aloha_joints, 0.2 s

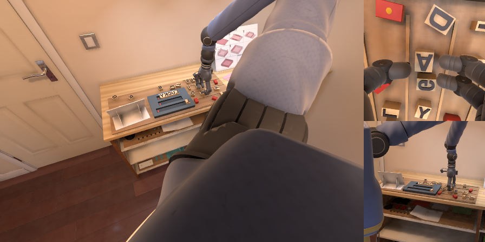R joints 4 115 -49 107 -41 11 137, 384 -835 49, 0 -1 -100, 81 -59 1, 35, tips 0 -29 158, 15 28 160, -15 29 160. Torso joints 738. Base. Head -59 51. Camera 92 -75 708, 33 -53 -78, -86 -52 0
[0.067, 2.000, -0.848, 1.869, -0.724, 0.195, 2.387, 0.23, 0.000, -0.029, 0.158, 0.015, 0.028, 0.160, -0.015, 0.029, 0.160, 0.738, 0.000, 0.000, 0.000, -1.026, 0.889]

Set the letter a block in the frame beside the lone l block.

[0.061, 1.980, -0.851, 1.861, -0.722, 0.180, 2.391, 0.21, 0.000, -0.028, 0.158, 0.015, 0.028, 0.161, -0.015, 0.028, 0.160, 0.738, 0.000, 0.000, 0.000, -1.024, 0.889]
